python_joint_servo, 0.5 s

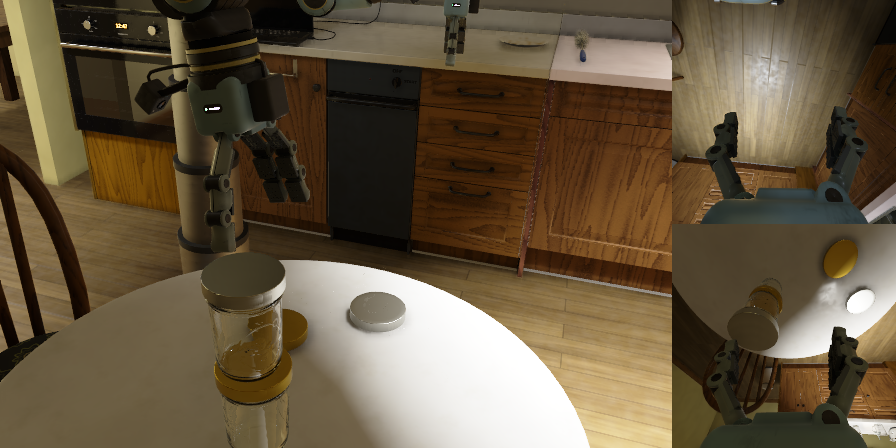R joints -16 82 79 82 -61 -1, 371 -692 238, 19 -9 -98, 17 98 -6, 104. L joints 26 0 88 0 -114 0, 501 241 187, 0 0 -100, 0 100 0, 104. Torso joints 556. Camera 560 -1207 527, -19 86 -47, 98 22 1
right.servo_j([-0.272, 1.429, 1.373, 1.434, -1.064, -0.020])
right.gripper.move(0.104)
left.servo_j([0.456, 0.000, 1.535, -0.001, -1.982, 0.001])
left.gripper.move(0.104)
torso.move(0.556)

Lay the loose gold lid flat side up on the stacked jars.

right.servo_j([-0.174, 1.208, 1.596, 1.166, -1.364, 0.199])
